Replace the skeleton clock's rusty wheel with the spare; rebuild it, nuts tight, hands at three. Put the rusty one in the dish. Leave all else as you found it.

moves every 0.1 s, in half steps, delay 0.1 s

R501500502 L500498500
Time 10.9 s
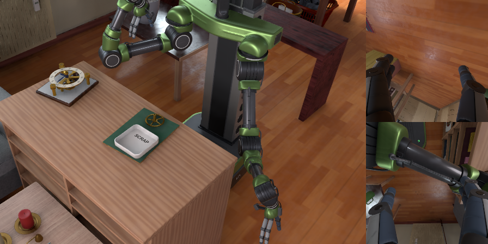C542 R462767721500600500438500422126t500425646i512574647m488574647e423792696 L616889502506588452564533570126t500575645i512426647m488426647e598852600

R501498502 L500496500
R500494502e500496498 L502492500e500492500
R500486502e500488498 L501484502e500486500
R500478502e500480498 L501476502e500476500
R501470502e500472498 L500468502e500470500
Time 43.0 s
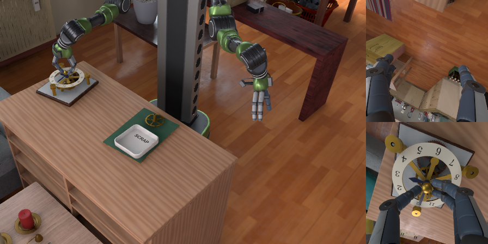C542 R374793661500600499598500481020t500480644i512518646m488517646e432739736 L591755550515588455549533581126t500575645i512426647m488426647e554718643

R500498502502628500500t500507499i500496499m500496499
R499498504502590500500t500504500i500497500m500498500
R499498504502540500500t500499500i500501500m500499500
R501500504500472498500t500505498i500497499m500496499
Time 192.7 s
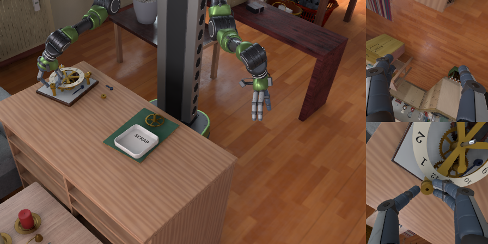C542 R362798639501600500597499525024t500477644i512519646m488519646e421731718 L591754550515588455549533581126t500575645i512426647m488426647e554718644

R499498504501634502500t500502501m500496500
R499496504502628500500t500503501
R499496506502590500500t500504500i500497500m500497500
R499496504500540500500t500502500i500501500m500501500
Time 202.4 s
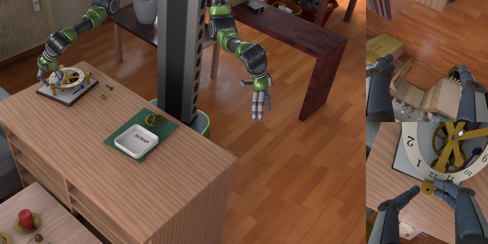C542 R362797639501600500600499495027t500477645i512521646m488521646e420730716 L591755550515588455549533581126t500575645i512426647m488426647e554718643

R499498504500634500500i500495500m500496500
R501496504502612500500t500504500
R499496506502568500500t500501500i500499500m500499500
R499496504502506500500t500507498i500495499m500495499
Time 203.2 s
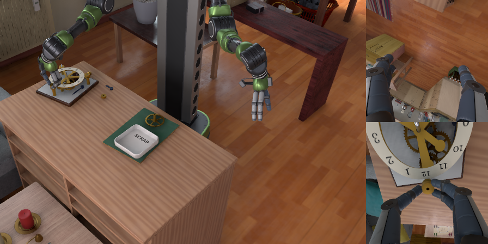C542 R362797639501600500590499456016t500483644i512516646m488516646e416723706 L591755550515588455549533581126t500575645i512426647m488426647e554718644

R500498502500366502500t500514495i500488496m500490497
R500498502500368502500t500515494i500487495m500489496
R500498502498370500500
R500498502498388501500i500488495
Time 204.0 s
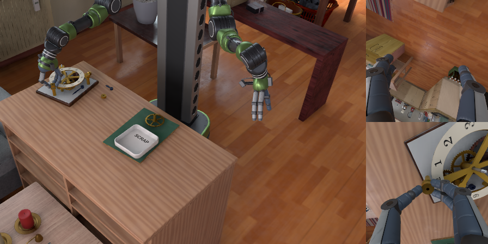C542 R362797639500600500571500570015t500483644i512515646m488516646e421734724 L591754550515588455549533581126t500575645i512426647m488426647e554718644

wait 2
Rt500509497i500492498m500493498
R499498504500510500500t500502499i500498499m500498499
R499498504500544500500t500499500i500501500m500501500
R499500504500584500500t500498500i500502500m500502500
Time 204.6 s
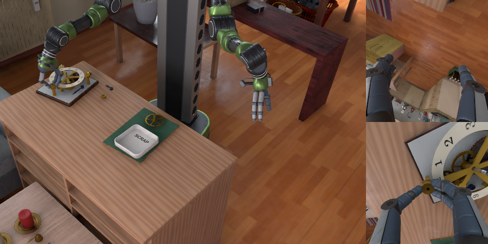C542 R362797639500600500571500570016t500483645i512516647m488516646e421734724 L591755550515588455549533581126t500575645i512426647m488426647e554718644

R499500504500612500500t500497500i500504500m500503500
R499500504500626502500t500495500i500506500m500505500
R499498504500632502500t500494500i500506500m500505500
R499496504500634502500t500500501i500498500m500498500
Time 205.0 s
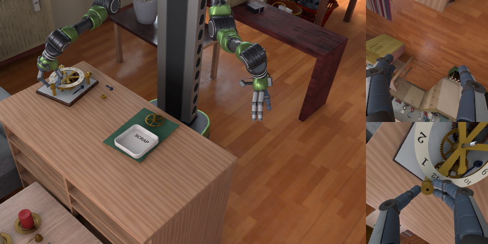C542 R362797639501600500598499517024t500479645i512520646m488520646e421731718 L591754550515588455549533581126t500575645i512426647m488426647e554718644

R499496504500634502500t500503501i500495500
R500496502502630500500i500495500
R499498504502596500500t500505500i500496500m500496500
R499496504502548500500t500504499m500498500
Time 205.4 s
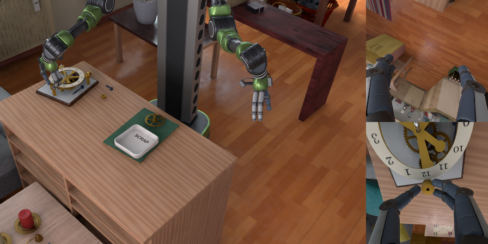C542 R362797639500600499579500439022t500479646i512518647m488518646e415722704 L591755550515588455549533581126t500575645i512426647m488426647e554718644

R499498504500478500500t500509497i500493498m500494498
R500498502499420498500t500512495i500490496m500490496
R500500502499382498500t500510496i500491497m500491497
R500498502500370500500t500511496i500491497m500491497
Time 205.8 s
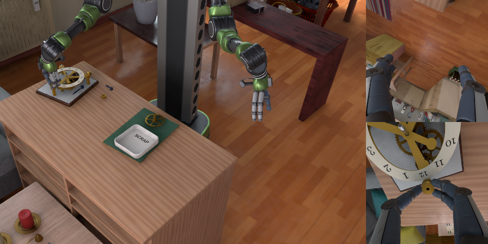C542 R362797639500600500578500438017t500482645i512516646m488517646e415722704 L591755550515588455549533581126t500575645i512426647m488426647e554718644

R500498502500366502500t500512495i500490496m500490497
R500498502500366502500t500514495i500488496m500489497
R500498502498368500500t500515494i500487495m500488496
R500498502498374500500i500488496
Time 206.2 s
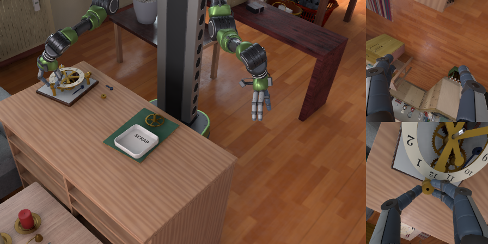C542 R362797639501600500600499504016t500483645i512516646m488516646e420731717 L591755550515588455549533581126t500575645i512426647m488426647e554718644

R500498502498404501500t500507497i500495498m500495498
Rt500499500i500501500m500501500
R500498502498508501500t500498500i500502500m500502500
R499498504498562500500t500497500i500503500m500503500
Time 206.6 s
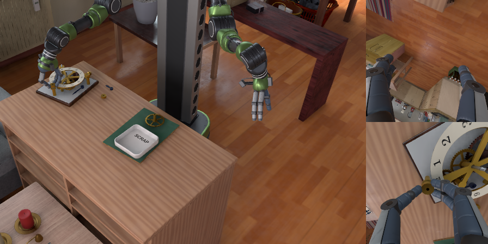C542 R362797639500600501572500569017t500482645i512516646m488517646e421733724 L591754550515588455549533581126t500575645i512426647m488426647e554718644

R499498504498602500500t500497500i500504500m500504500
R497498503498622500500t500495500i500506500m500505500
R498498501500630502500t500497500
R498498501500634502500t500498500m500503500
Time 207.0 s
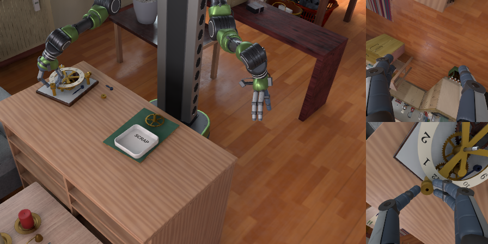C542 R362797639501600500594499535024t500478645i512519646m488520646e421732719 L591755550515588455549533581126t500575645i512426647m488426647e554718644

R500498502500634502500t500504500i500496500m500496500
R499498504500634500500m500496500
R499496504502612500500m500496500
R499496504502568500500t500503500i500496500m500496500
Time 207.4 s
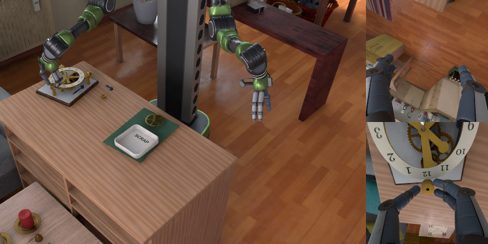C542 R362797639500600499584499446024t500479645i512520646m488520646e416723706 L591755550515588455549533581126t500575645i512426647m488426647e554718644

R501498504502506500500t500500501i500499500m500499500
R501498502500442498500t500505499i500496499m500496499
R500498502500396498500t500510496i500492497m500493497
R500498502498372500500t500509497i500493498m500494498
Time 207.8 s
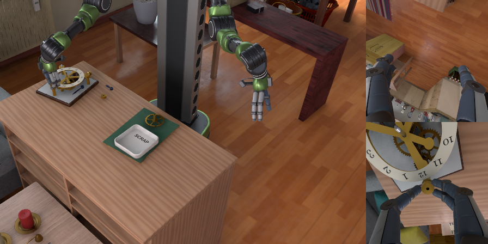C542 R362797639500600500574500433020t500481645i512518646m488518646e414720703 L591755550515588455549533581126t500575645i512426647m488426647e554718644

R500498502498366500500t500509497i500493498m500493498
R500498502498366501500t500510496i500492497m500492497
R500498502500368502500t500512495i500492497m500491497
R500498502498372501500t500514494i500491496m500490496
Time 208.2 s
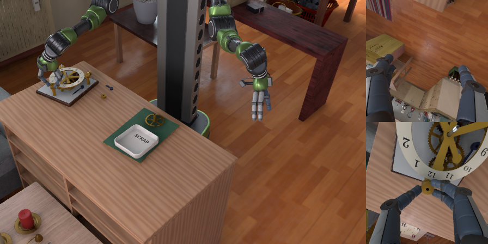C542 R362797639501600500600499506017t500482645i512516646m488516646e420730716 L591754550515588455549533581126t500575645i512426647m488426647e554718644

R500498500498388501500
R498496501496426501500t500515494i500490496m500489496
hold
hold
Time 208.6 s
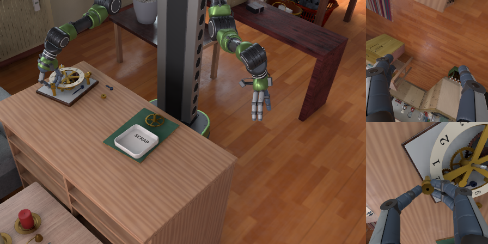C542 R362797639500600501576499565016t500483644i512515645m488516645e421733724 L591755550515588455549533581126t500575645i512426647m488426647e554718644

hold
hold
R500498502500502500500t500509497i500493498m500493498
R500498502500510500500t500502499i500498499m500498499
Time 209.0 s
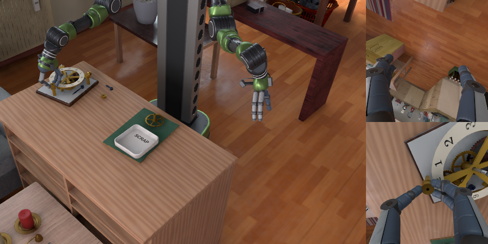C542 R362797639500600500571500571016t500483644i512515645m488516646e421734724 L591755550515588455549533581126t500575645i512426647m488426647e554718644

R499498504500544500500t500499500i500501500m500501500
R499498504500582500500t500498500i500502500m500502500
R499498504500612500500t500497500i500504500m500503500
R499498504500626500500t500497500m500503500
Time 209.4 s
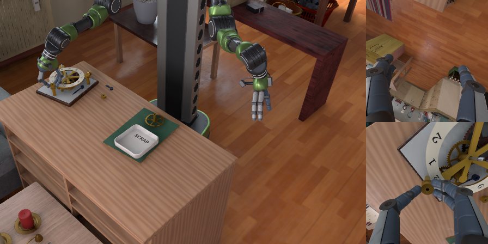C542 R362797639501600500585499553019t500481644i512517646m488518646e422733722 L591754550515588455549533581126t500575645i512426647m488426647e554718644

R497498503500632502500
R500498502500634502500t500500501i500499501m500499501
R499498504501634502500t500502501i500497501m500497501
R499496504502630500500t500503501m500496501
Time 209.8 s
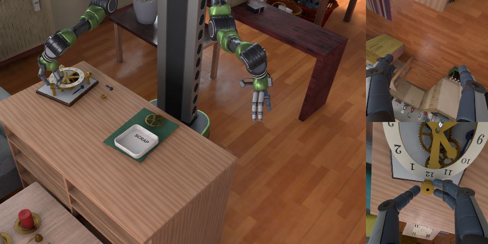C542 R362797639500600499594499466024t500478645i512519646m488520646e419727712 L591755550515588455549533581126t500575645i512426647m488426647e554718644

R499496504502596500500t500504500i500497500
R499496504500548500500t500503499i500498499m500498499
R499498504500478500500t500508496i500493497m500493496
R500498502500420498500t500514494i500489496m500488495
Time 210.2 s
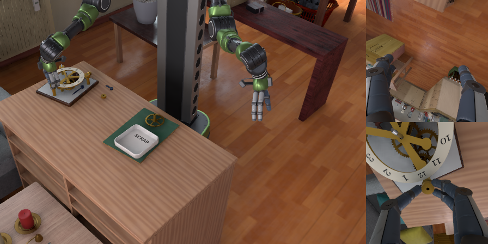C542 R362797639499600500565500424020t500481645i512517647m488518647e413719701 L591755550515588455549533581126t500575645i512426647m488426647e554718644

R500498502500382500500t500514494i500488495m500488495
R500498502500370500500i500488496m500488496
R500498502500366500500t500514495i500488496
R500498502500366500500
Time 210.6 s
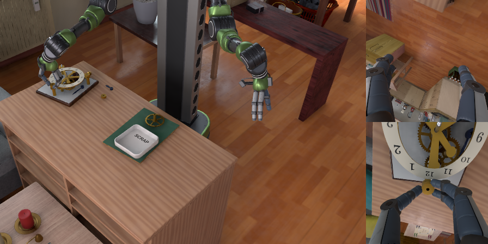C542 R362797639501600500599499484016t500483644i512515646m488516646e418727711 L591754550515588455549533581126t500575645i512426647m488426647e554718644

R500498502498370500500
R500498502496374501500
R500496502496404501500
R500494502496446501500
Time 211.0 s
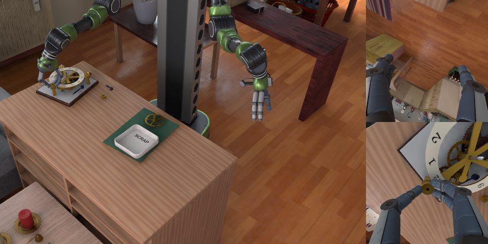C542 R362797639500600501581499559016t500483644i512515646m488516646e421733722 L591755550515588455549533581126t500575645i512426647m488426647e554718644

R500494502498480500500
R500496502
hold
hold
hold
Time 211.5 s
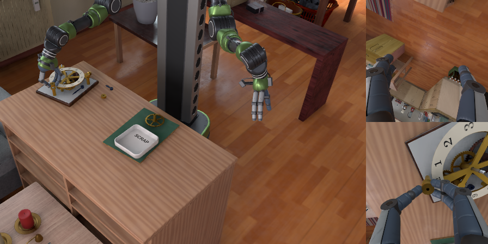C542 R362796639500600500571500571015t500483644i512515646m488516646e421734724 L591755550515588455549533581126t500575645i512426647m488426647e554718643

hold
R500500502
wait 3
R500492502
R500484502t500511496i500490496m500490497
R504474501m500491497
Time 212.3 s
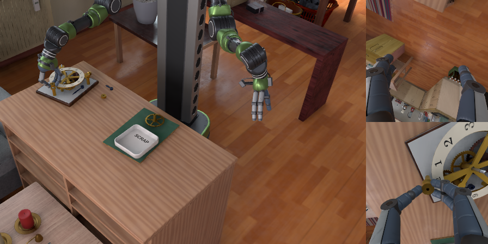C542 R362796639500600500571500571015t500483644i512515646m488516646e421734724 L591755550515588455549533581126t500575645i512426647m488426647e554718644

R511468498500504500500t500510496i500491496
R529478488500510500500t500509497i500491497
R552494479500516500500m500492498
R575514468500524500500
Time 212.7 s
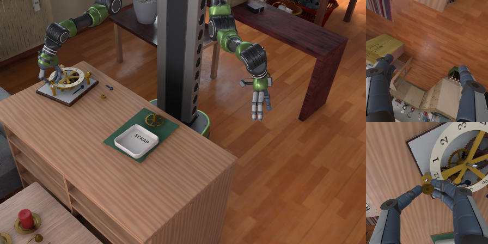C542 R364792638500600500572500569016t500483644i512516646m488516646e422734724 L591754550515588455549533581126t500575645i512426647m488426647e554718644

R593526462500530500500
R600536458500532500500
R603542456500532500500
R601546456500532500500
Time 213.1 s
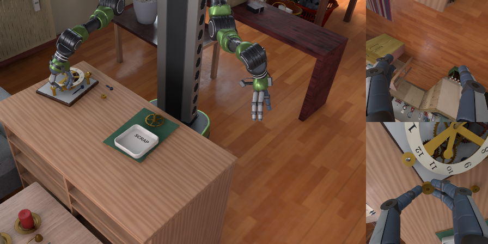C542 R379796631500600500583500556016t500483644i512516646m488516647e427734721 L591755550515588455549533581126t500575645i512426647m488426647e554718644

R600546458498532500500
R595546461498532500500
R586542465498530500500
R564542474500522500500
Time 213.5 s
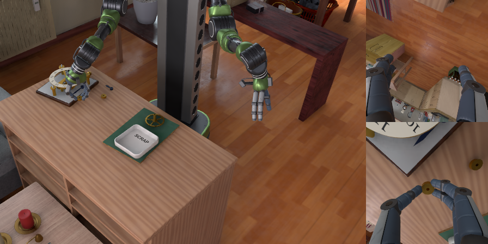C542 R395803624500600500591500541016t500483644i512516646m488516647e432731713 L591755550515588455549533581126t500575645i512426647m488426647e554718644

R540544485500514500500
R518538494
R506528499t500506498i500494498m500494498
R501514502t500502499i500498499m500498499
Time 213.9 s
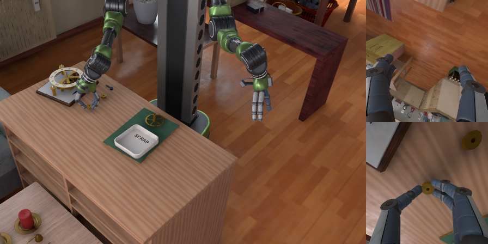C542 R407813619500600500596500528016t500483644i512516646m488516647e435727705 L591755550515588455549533581126t500575645i512426647m488426647e554718644

Rt500499500i500501500m500501500
R499500504t500498500i500502500m500502500
Rt500497500i500503500m500503500
Ri500503500m500503500
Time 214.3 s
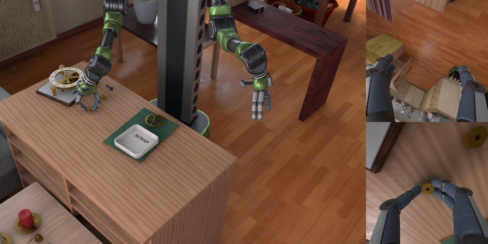C542 R407815619500600500596500528020t500480645i512517646m488518647e434726704 L591755550515588455549533581126t500575645i512426647m488426647e554718644

Rt500498500m500503500
Rt500501500m500503500
Rt500501500i500501500m500503501
Rm500503501
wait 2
R500480502
